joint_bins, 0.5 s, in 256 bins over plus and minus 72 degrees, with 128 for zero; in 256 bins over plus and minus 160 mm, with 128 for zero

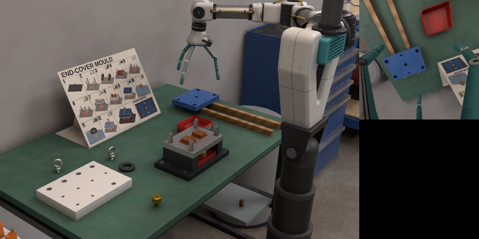R joints 82 50 -84 81 87 -84 -11, 660 -368 1014, 4 8 -100, 75 65 8, 175, tips 0 -108 192, 94 54 192, -94 54 192. Torso joints 473. Base. Camera -484 1256 1735, 54 -73 -42, -79 -61 3

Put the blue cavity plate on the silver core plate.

124 118 129 103 121 131 172 255 128 128 128 128 128 128 128 128 128 128 128 128 128
